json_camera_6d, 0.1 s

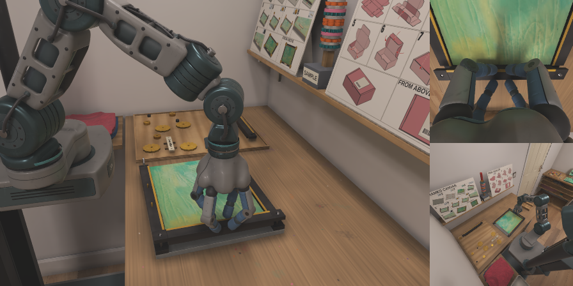R 15 160 716, -1 90 44, 88 22 -43, 29, tips 0 -24 155, 25 0 155, 0 24 156, -24 0 155. Base. Camera 520, 1 -90 -44
{"arm": {"position": [0.015, 0.160, 0.716], "rotation": [0.478, -0.381, 0.792, 0.878, 0.216, -0.426], "gripper": 0.029, "thumb": [0.000, -0.024, 0.155], "index": [0.025, 0.000, 0.155], "middle": [0.000, 0.024, 0.156], "ring": [-0.024, 0.000, 0.155]}, "base": [0.000, 0.000, 0.000]}

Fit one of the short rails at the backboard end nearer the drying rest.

{"arm": {"position": [0.015, 0.171, 0.720], "rotation": [0.477, -0.380, 0.792, 0.879, 0.216, -0.426], "gripper": 0.014, "thumb": [0.000, -0.006, 0.145], "index": [-0.005, 0.000, 0.137], "middle": [0.000, -0.007, 0.137], "ring": [0.005, 0.000, 0.138]}, "base": [0.000, 0.000, 0.000]}
